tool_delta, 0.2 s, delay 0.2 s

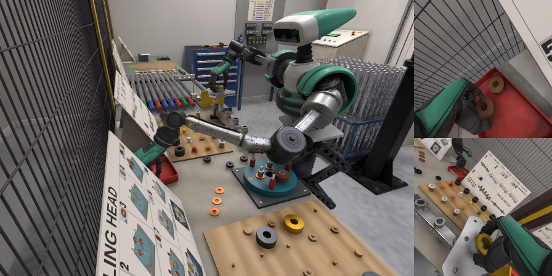R 67 324 1117, 0 100 -1, -86 0 -50, 39, tips 15 19 124, 23 73 125, 6 74 125, -10 43 55, -22 42 51. L -187 458 566, -1 100 0, 92 1 38, 29, tips 15 -17 124, 15 -77 125, 6 -45 62, -10 -43 56, -22 -41 51. Base. Camera 480, 1 48 88, 100 -1 0

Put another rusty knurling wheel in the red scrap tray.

R500499499500500500485t503534489i498482495m500483494r500500500l500500500 L500500500500500500504t500503500i500496500m500500500r500500500l501500500 B500500500
